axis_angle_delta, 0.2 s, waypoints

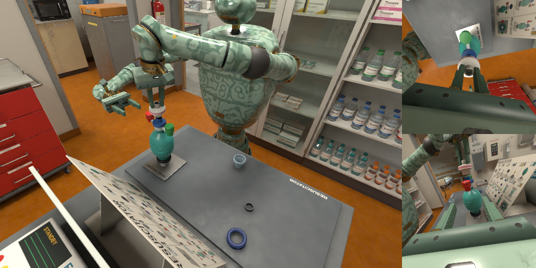R 556 -168 209, 1 100 0, 100 -1 0, 60. L 562 12 306, -7 -14 -99, 89 -46 0, 21. Base. Camera 925 489 625, -62 -49 -61, -63 77 2

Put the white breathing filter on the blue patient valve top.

right position: 0.0 0.1 0.0; rotation: 0.01 0.07 -1.00 0.2
left position: 0.2 0.5 -0.5; rotation: -0.23 -0.97 -0.08 0.4; gripper: 1.8
base: 0.0 0.0 0.0
